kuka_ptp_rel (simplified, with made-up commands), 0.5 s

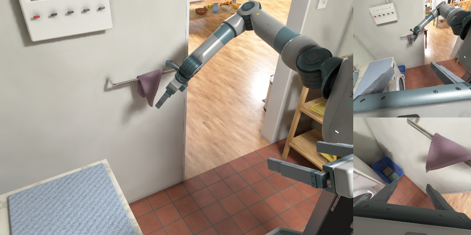R joints 56 106 -85 112 -130 51 84, 379 -771 1003, 32 -44 -84, -81 -58 0, 100. L joints 62 30 -24 128 -75 85 -4, 443 26 1331, -5 -86 -51, -100 7 -3, 128. Torso joints 819. Camera 891 294 1763, -39 -71 -59, -88 48 0

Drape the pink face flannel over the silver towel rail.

END
